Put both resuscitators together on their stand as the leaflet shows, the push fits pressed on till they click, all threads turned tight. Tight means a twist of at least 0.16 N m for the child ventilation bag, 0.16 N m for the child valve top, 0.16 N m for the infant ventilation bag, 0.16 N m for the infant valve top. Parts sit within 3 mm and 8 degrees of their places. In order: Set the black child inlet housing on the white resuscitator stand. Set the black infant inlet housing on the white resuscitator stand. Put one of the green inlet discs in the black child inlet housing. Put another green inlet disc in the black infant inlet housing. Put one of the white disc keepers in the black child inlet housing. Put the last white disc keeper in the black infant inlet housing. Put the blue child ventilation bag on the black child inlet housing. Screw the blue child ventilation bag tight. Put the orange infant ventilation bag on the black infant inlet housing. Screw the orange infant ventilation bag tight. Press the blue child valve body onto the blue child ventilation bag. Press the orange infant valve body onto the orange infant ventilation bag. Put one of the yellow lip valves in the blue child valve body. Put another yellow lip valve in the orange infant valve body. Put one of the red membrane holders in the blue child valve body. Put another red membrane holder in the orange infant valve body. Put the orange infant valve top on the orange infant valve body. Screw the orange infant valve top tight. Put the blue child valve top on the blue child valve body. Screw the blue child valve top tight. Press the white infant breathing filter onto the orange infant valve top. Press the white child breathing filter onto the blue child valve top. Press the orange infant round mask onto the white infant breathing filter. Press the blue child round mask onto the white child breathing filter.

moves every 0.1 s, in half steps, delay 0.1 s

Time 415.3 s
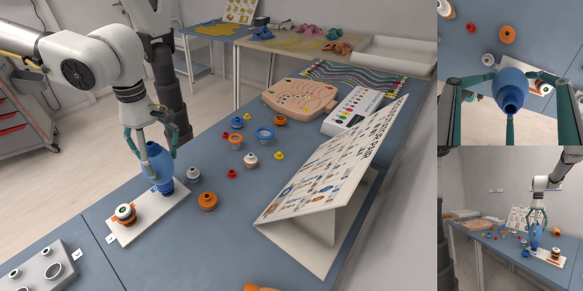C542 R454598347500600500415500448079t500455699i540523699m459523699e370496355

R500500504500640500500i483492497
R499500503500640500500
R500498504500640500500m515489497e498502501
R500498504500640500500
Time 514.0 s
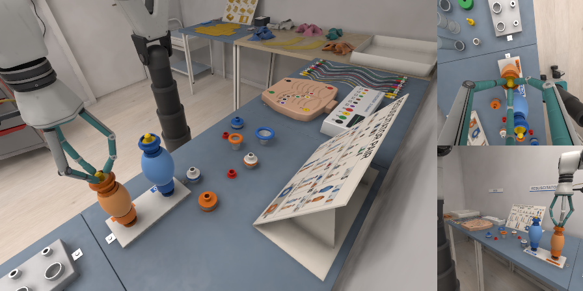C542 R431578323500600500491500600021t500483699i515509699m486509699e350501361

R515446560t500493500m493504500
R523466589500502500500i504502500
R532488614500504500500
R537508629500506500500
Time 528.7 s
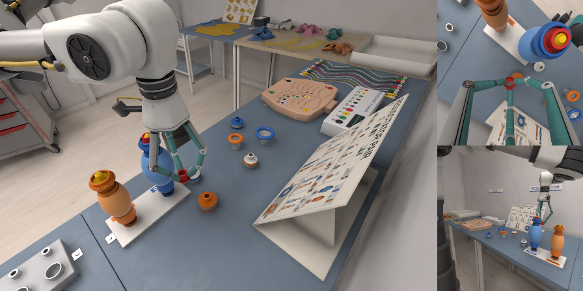C542 R472586328500600500557500582019t500484699i513507699m486508699e385517351

R375430483
R372436491
R373442498
R383458504
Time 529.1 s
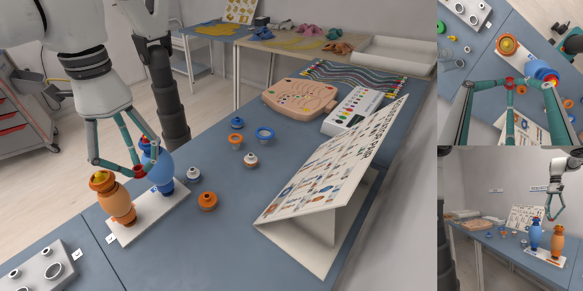C542 R451575323501600499557500582019t500484699i513507699m486508699e367509354

R400476506
R429502507
R457520504
R481522503
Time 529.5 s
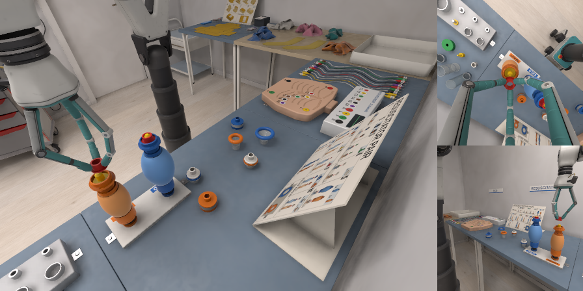C542 R433570323501600499557500582019t500484699i513507699m486508699e352502360

R495512503501500502500
hold
R500498504
hold
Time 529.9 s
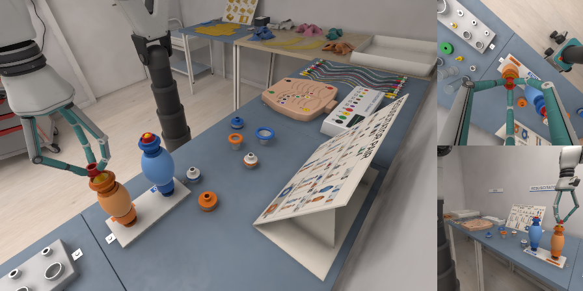C542 R431573323500600500557500582019t500484699i513507699m486508699e350501361

hold
R500498504
R500500504
R501504506
R500508504
R500510504
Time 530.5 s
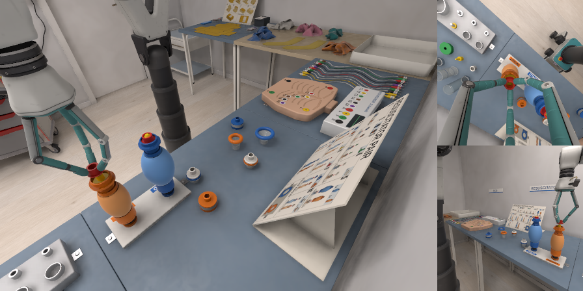C542 R430574323500600500557500582019t500484699i513507699m486508699e350501361

R500512504
R502512504t500509497m512491495
R502512504
R501512502
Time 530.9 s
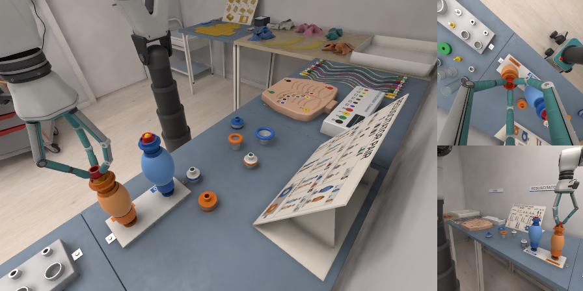C542 R430576323500600500557500582019t500484699i513507699m486508699e350502361

R499512503
R499512503
R499512503
R499512503
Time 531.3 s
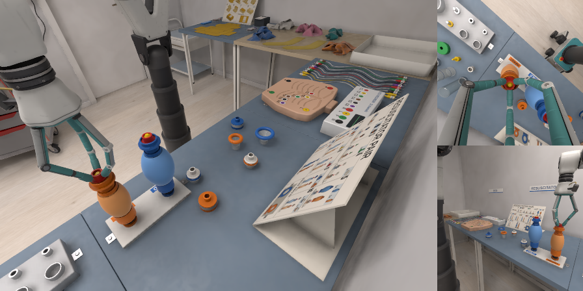C542 R430579323500600500557500582019t500484699i513507699m485508699e350502361

R500510504
hold
R499496503
hold
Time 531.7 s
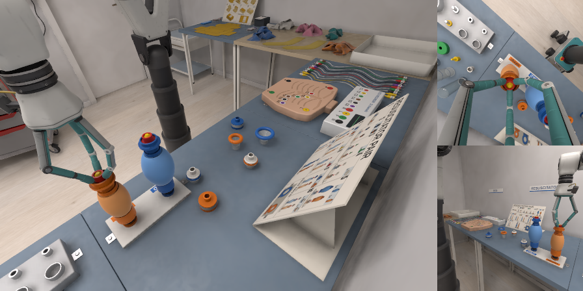C542 R431580323500600500557500582018t500484699i513507699m486507699e350503361

hold
Ri488492495m513493496
hold
hold
